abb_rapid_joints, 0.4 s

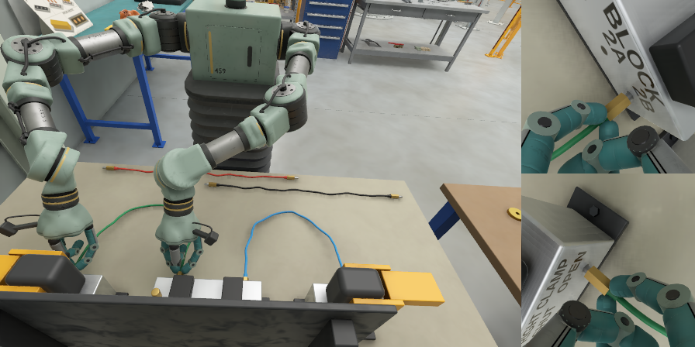R joints 91 42 -114 79 -119 55 31, 666 -312 910, 45 1 -89, -89 -2 -45, 17, tips 0 28 102, 10 5 144, -10 4 145. L joints 85 -6 -106 54 -131 74 48, 665 -76 912, 44 -1 -90, 90 0 44, 16, tips 0 -28 101, 9 -5 145, -9 -4 145. Torso joints 407. Base. Camera 932 69 1484, -72 4 -69, -1 100 7
T_ROB_R: MoveAbsJ [91.4,42.0,-113.9,79.2,-119.3,54.8,31.3], vmax, fine, tool0;
T_ROB_R: g_MoveTo 17.3;
T_ROB_R: Set_thumb [0.0,28.5,101.7];
T_ROB_R: Set_index [9.9,4.5,144.4];
T_ROB_R: Set_middle [-9.8,3.9,144.9];
T_ROB_L: MoveAbsJ [85.4,-6.5,-105.6,53.7,-130.7,74.4,48.3], vmax, fine, tool0;
T_ROB_L: g_MoveTo 16.2;
T_ROB_L: Set_thumb [0.0,-28.1,101.1];
T_ROB_L: Set_index [8.9,-4.7,144.7];
T_ROB_L: Set_middle [-9.1,-4.5,144.5];
Set_torso [407.2];
Set_base [0.0,0.0,0.0];

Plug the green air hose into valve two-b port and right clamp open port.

T_ROB_R: MoveAbsJ [90.6,39.2,-112.8,72.6,-115.3,54.6,26.1], vmax, fine, tool0;
T_ROB_R: g_MoveTo 6.4;
T_ROB_R: Set_thumb [0.0,28.6,101.6];
T_ROB_R: Set_index [-3.8,0.6,136.8];
T_ROB_R: Set_middle [4.4,0.0,137.1];
T_ROB_L: MoveAbsJ [84.3,-9.1,-104.4,44.2,-128.0,72.7,41.5], vmax, fine, tool0;
T_ROB_L: g_MoveTo 6.3;
T_ROB_L: Set_thumb [0.0,-28.0,101.3];
T_ROB_L: Set_index [-5.7,-0.8,136.6];
T_ROB_L: Set_middle [5.7,0.2,136.4];
Set_base [-0.3,0.0,0.0];
